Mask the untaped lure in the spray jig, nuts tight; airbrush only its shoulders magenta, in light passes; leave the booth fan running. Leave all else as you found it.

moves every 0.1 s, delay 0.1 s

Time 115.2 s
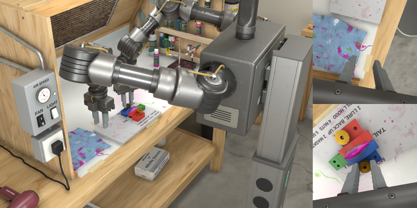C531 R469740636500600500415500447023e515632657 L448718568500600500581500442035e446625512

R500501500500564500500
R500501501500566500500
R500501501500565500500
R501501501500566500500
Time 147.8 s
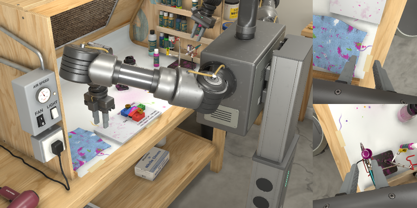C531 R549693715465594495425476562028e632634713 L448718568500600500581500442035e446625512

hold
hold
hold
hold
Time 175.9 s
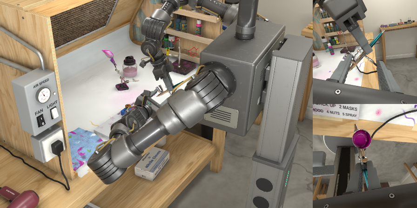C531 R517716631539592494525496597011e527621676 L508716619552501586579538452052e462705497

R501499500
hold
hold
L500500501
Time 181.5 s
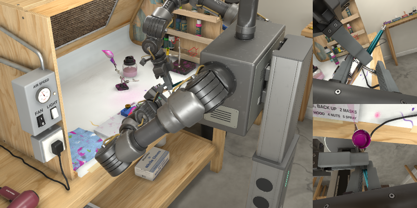C531 R517715632536593495524496597011e529620677 L516717634549499587572556459048e466711512

hold
R490495497 L505507491
R487495491 L502507486
R485495487 L500507482
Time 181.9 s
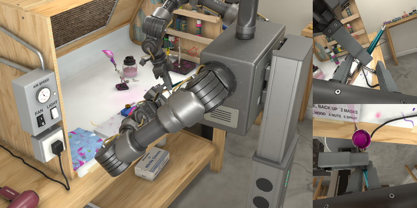C531 R516716631536593495524496597011e528620677 L515717633549499587572556460048e466711512

R485495487 L499507482
R484495488 L499507483
R484494489 L499506484
R484494489 L499506483
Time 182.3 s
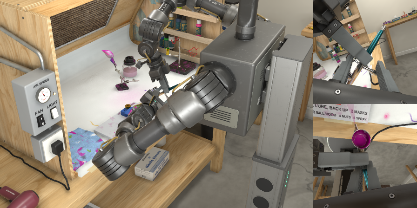C531 R512716626536593495524496597011e525621672 L512717627549499587572556460048e465710506

R485494488 L499506483
R485494488 L499506482
R485494488 L499506483
R484495489 L499507483
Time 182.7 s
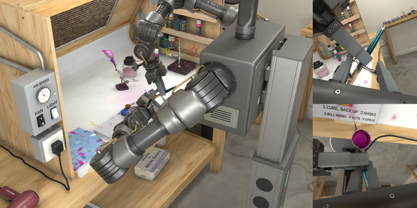C531 R509716620536593495524496597011e521622667 L508717622549499587572556460048e464708500

R484495489 L499507483498503501500e495490488
R484494489 L498506483e495490488
R484494488 L499506483
R485494488 L499506483
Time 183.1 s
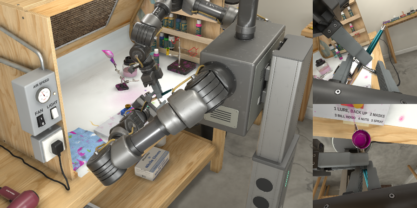C531 R505716615536593495524496597011e519623661 L504717617550499587572556459048e462704494

R485494489 L499506484
R487494493 L501506488
hold
R496494506 L511506500
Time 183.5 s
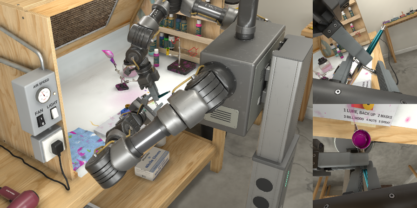C531 R502716611536593495524496597011e516623656 L501717612550499587572556460048e462702490

R501494512 L515506507
R504494515 L518506510
R504494516 L518506511
R503494516 L517506510
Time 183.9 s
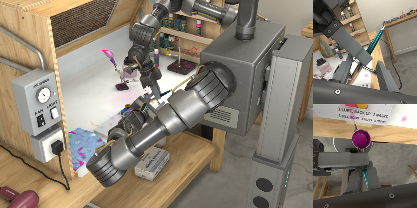C531 R505716614536593495524496597011e518623659 L504717616550499587572556459048e462704492

R503494515 L517506510
R503494515 L517506510
R503494516 L518506511
R503494516e509490512 L518506511
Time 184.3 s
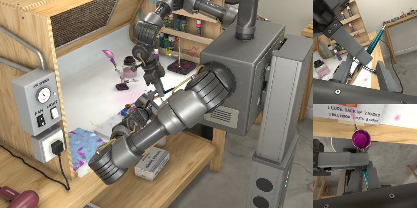C531 R509716620536593495524496597011e521622666 L508717622550499587572556459048e463707499

R503494516 L518506511
R503494515 L518506510
R503494516 L518506510
R503494516 L518506511
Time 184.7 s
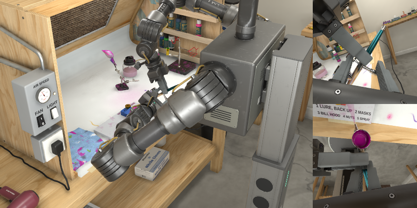C531 R512716625536593495524496597011e523621670 L511717626550499587572556459048e464708503

R503494516 L518506511
R503495516 L518506510
R503494515 L517506509
R500494511 L515506506
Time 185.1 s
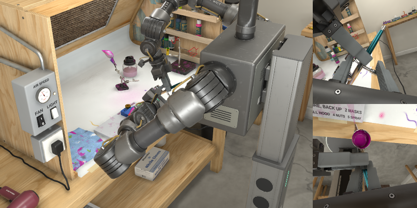C531 R516716630536593495524496597011e527621675 L515717632550499587572556459048e466711509

R497494507 L512506502
R495494504
hold
hold
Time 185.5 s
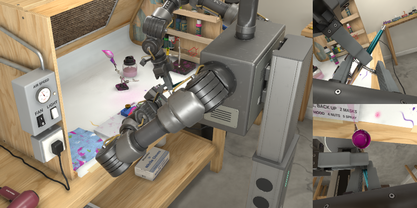C531 R517716632536593495524496597011e528621677 L516717634550499587572556459048e466712512

hold
hold
R490494496 L505506491e495495496
R486494491 L501506485
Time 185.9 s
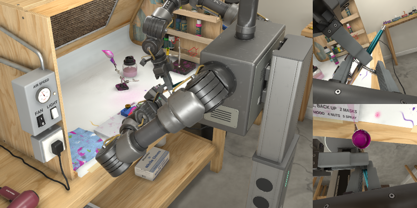C531 R517716632536593495524496597011e528621677 L516717634550499587572556459048e466712512

R483494487 L498506482
R483494486 L497506481
R483495487 L498506482
R484495487 L499507482
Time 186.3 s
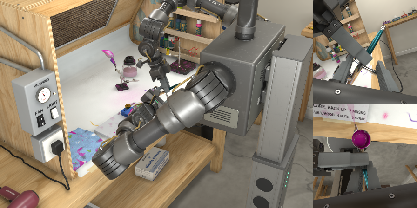C531 R513716627536593495524496597011e525621673 L512717628549499587572556459048e464709507

R484494487 L498506482
R483494487 L498506482
R483494487 L498506482
R483495487 L498506482
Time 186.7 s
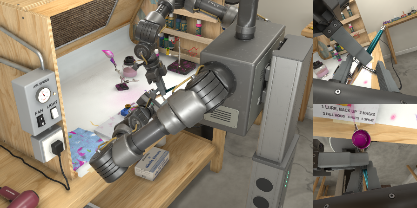C531 R508716620536593495524496597011e521622666 L508717622549499587572556460048e463707499

R484494487 L498506482
R483494487 L498506482
R483494487 L498506482
R484494487e495493482 L499506482
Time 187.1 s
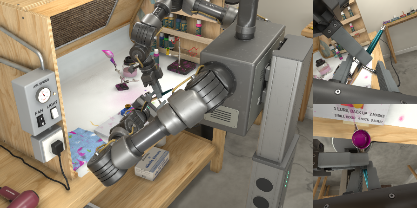C531 R505716615536593495524496597011e519623661 L504717617549499587572556460048e463705494

R485494489 L500506484
R488494494 L503506489
R494494503 L509506498
R500494511 L515506506
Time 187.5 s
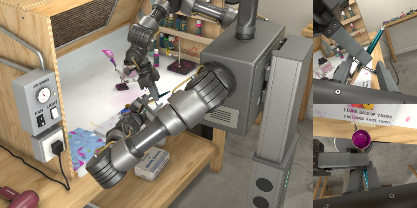C531 R502716611536593495524496597011e516623656 L501717612549499587572557460048e463703489

R503494517 L518506512
R504494518 L519506513
R504494517 L519506512
R504494516 L519506511
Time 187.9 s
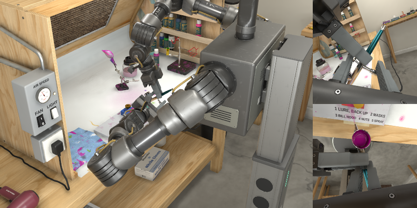C531 R506716616536593495524496597011e518622661 L505717618550499587572556459048e463705494

R504495516 L519506511e499503517
R504495517 L519506512
R504494517 L518506512
R504494517 L518506512
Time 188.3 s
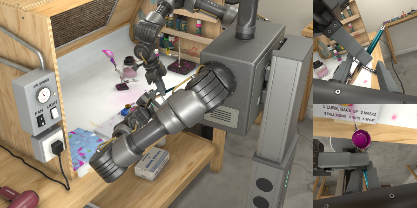C531 R510716622536593495524496597011e521622667 L509717623550499587572556459048e463707500

R504494517 L519506512
R504495517 L519506512
R504495517 L519506512
R504495516 L518506511
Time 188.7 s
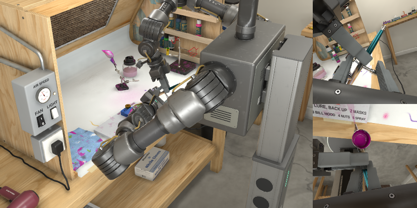C531 R514716628536593495524496597011e525621673 L513717629550499587572556459048e464709506

R502494514 L517506509
R500494511 L515506506
R498494507 L512506502
hold
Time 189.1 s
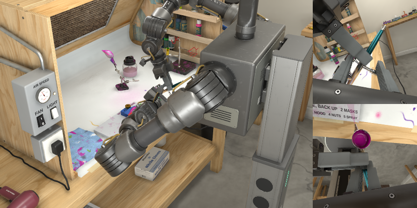C531 R517716632536593495524496597011e528621678 L516717634550499587572556459048e466711512

hold
hold
hold
hold
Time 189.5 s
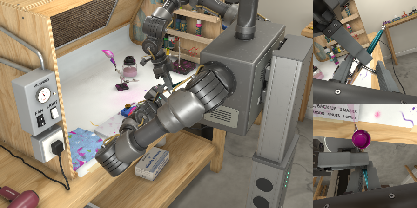C531 R517716632536593495524496597011e529621678 L516717634550499587572556459048e466711512

R489495496 L504506491
R485494490 L500506485
R483494485 L497506480
R483494485e492493483 L497506480
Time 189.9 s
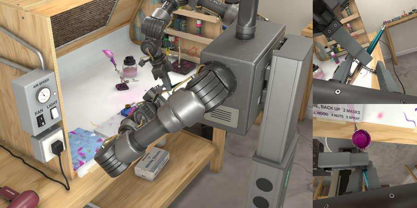C531 R515716630536593495524496597011e527621676 L514717631550499587572556459048e465710510

R483495486 L497507481
R483494487 L498506482
R483494487 L498506482
R483494486 L497506481
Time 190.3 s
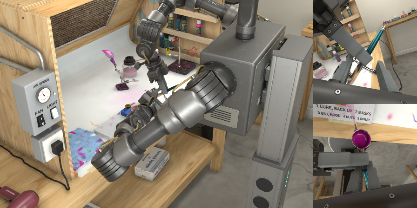C531 R511716623536593495524496597011e523621669 L510717625549499587572556459048e464709503

R483494486 L497506481
R483494486 L497506481
R483494487 L498506482
R483495487 L498507482e496490486
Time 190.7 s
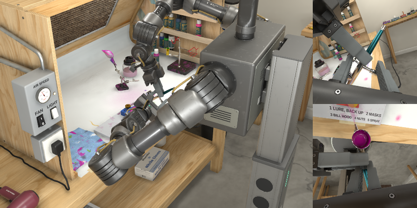C531 R506716617536593495524496597011e520622663 L506717619550499587572556459048e463706497

R483494486 L497506481
R484494487 L498506482
R486494491 L501506486
hold
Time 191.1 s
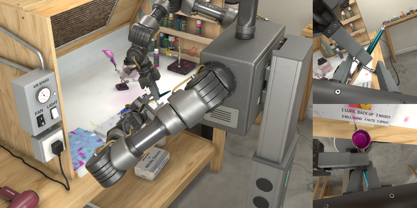C531 R502716612536593495524496597011e517623657 L501717613550499587572556460048e462703491

R496494506 L510506501
R501494513 L515506508
R504494517 L518506512
R505494518 L519506513
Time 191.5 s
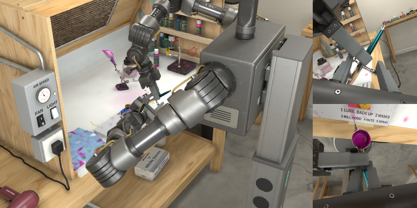C531 R503716613536593495524496597011e517623658 L503717615550499587572556459048e462703491

R505494517 L519506512
R505494517 L519506512
R504494517 L519506512
R505494518 L519506513
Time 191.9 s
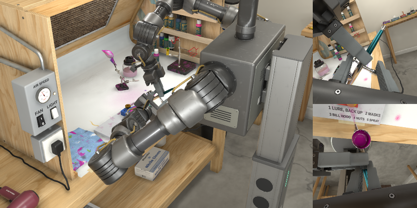C531 R508716619536593495524496597011e520622664 L507717621550499587572556459048e463706497

R504494518 L519506513
R505494518 L519506513
R505494517e511490513 L519506512
R504494517 L519506512
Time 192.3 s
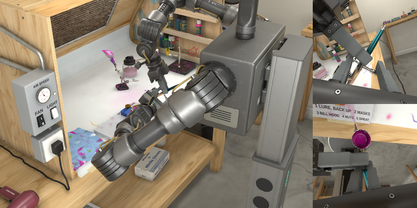C531 R512716626536593495524496597011e524622671 L511717627550499587572556459048e464709504

R504494517 L519506512
R504494517 L518506512
R502495513 L516506508
R498495508 L513506503
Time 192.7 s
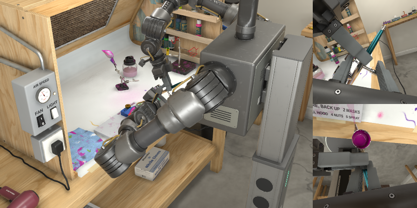C531 R516716631536593495524496597011e527621676 L516717633550499587572556459048e466711510

R496495504 L509505499496503497500
R495495502 L507503497494503493500e497497503
R496496501 L505501497492503489500
R497497501 L504499498491503487500
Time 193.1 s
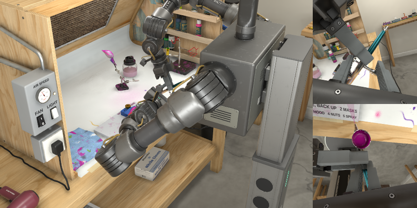C531 R517716632536593495524496597011e529621678 L516717634550500587575550457047e466711512

R498498500 L503498498493502490500
R499499499 L501498499497502496506
R499500499 L500498499
L499498499
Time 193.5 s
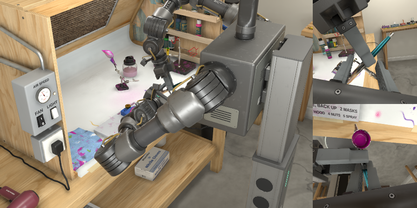C531 R518716632535594495524496597011e529621678 L516716633551501586579538452046e465711512

L497498497
L495499493
L491499485
L487499477
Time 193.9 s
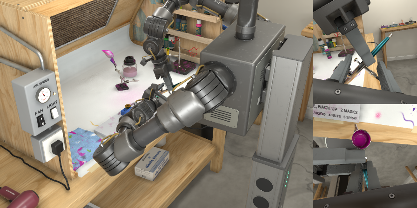C531 R517716632534594495524496597011e529621677 L515716632552501585579538452052e464709511

L483500470
L483500469
L488500479
hold
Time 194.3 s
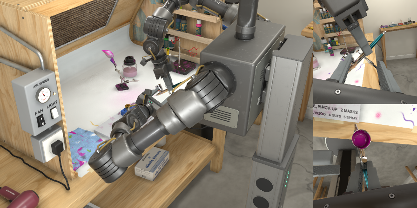C531 R517716632534594495524496597011e529621678 L508716620552501586579538452052e463706499

hold
hold
L500500500
hold
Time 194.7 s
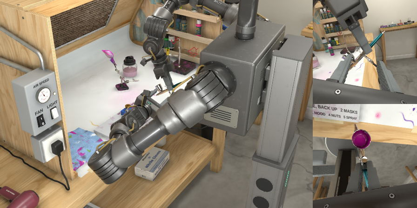C531 R517716632534594495524496597011e529621677 L508716620552501585579538452052e463706497

hold
L500500499
hold
hold
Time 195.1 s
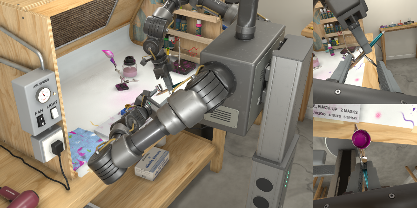C531 R517716632534594495524496597011e529621677 L507716619552501585579538452052e463706497

hold
hold
hold
R508502487 L491496490
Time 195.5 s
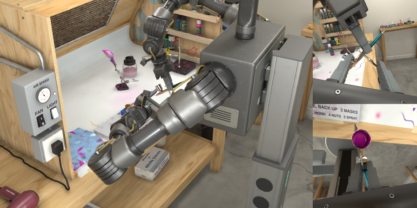C531 R517716632534594495524496597011e529621677 L507716619552501585579538452052e463706497

R516505474500500499500 L481493479
R524508461500500498500 L472490468e493477467
R527509454499500498500 L470491464499500500500
R529510450499500498500 L474498471494500502500
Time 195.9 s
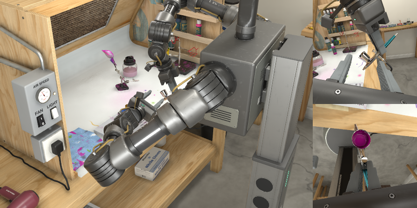C531 R524718621536593495524495597011e525623674 L499713611552501586579538452052e461701490

R529511451499500497500e479516469 L483507483487500504500
R529510453499500497500 L491513494480499507500
R527509458499500498500 L496517499474499509500
R521507466 L499519501472499510500
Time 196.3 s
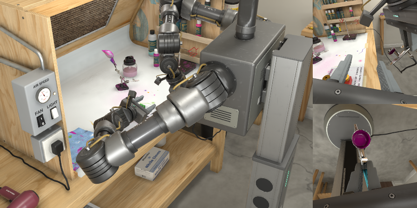C531 R535722601539592495524496597011e517630662 L493716604550522584577533445052e457691482

R514505477499500499500 L499520502471498511500
R507502488 L499521503471497511500
R503501496 L498520504471497511500
R501500503 L498518504471497511500e482465560
